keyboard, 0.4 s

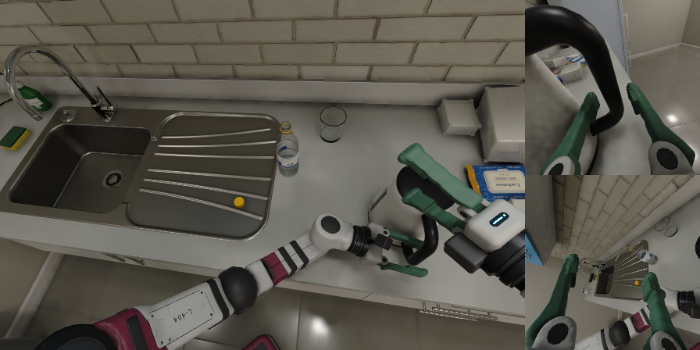R 169 349 184, -48 23 85, 32 95 -7, 100. L 271 655 148, 94 20 -27, -26 -5 -96, 46. Camera 741, -10 86 51, 99 12 0

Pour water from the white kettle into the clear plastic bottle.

L> x40
